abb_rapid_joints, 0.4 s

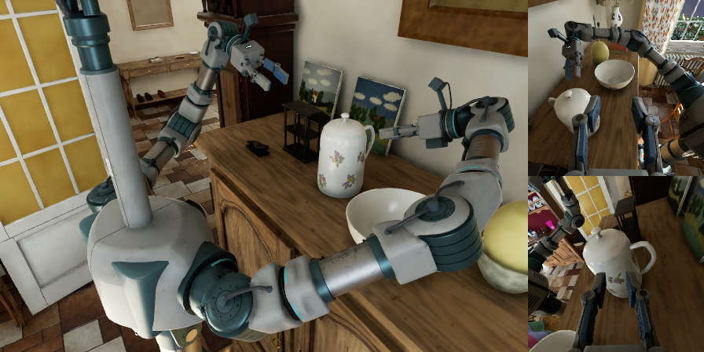R joints 127 44 -118 60 -3 85 -55, 550 -220 1532, -1 91 -40, 95 -12 -30, 30. L joints 97 24 -32 86 -59 86 -17, 404 24 1656, -9 -92 -39, -99 12 -6, 46. Torso joints 570. Base. Camera -233 -557 1899, 61 61 -51, 69 -73 -4
T_ROB_R: MoveAbsJ [127.2,44.2,-118.5,60.3,-3.0,84.6,-55.5], vmax, fine, tool0;
T_ROB_R: g_MoveTo 29.7;
T_ROB_L: MoveAbsJ [97.5,24.1,-32.5,85.7,-59.5,86.2,-16.8], vmax, fine, tool0;
T_ROB_L: g_MoveTo 46.5;
Set_torso [570.2];
Set_base [0.0,0.0,0.0];

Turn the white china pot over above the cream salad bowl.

T_ROB_R: MoveAbsJ [120.6,30.8,-122.6,42.6,-3.5,89.1,-50.1], vmax, fine, tool0;
T_ROB_L: MoveAbsJ [103.5,15.4,-37.1,71.0,-60.3,91.1,-21.1], vmax, fine, tool0;
